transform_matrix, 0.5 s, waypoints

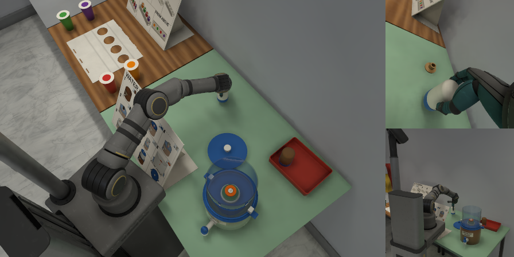R 679 45 89, 1 0 -100, 89 46 1, 43, tips 13 12 105, 18 68 105, 3 67 105. Base. Camera 26 -453 1199, 33 37 -87, 65 -75 -7
matrix: -0.463 0.886 0.005 0.679 0.886 0.463 0.001 0.045 -0.001 0.005 -1.000 0.089; gripper: 0.043; thumb: 0.013 0.012 0.105; index: 0.018 0.068 0.105; middle: 0.003 0.067 0.105
base: 0.000 0.000 0.000

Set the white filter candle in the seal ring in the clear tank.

matrix: -0.590 0.808 -0.002 0.588 0.808 0.590 0.000 -0.034 0.001 -0.002 -1.000 0.248; gripper: 0.028; thumb: 0.014 0.032 0.101; index: 0.018 0.054 0.103; middle: 0.003 0.059 0.103
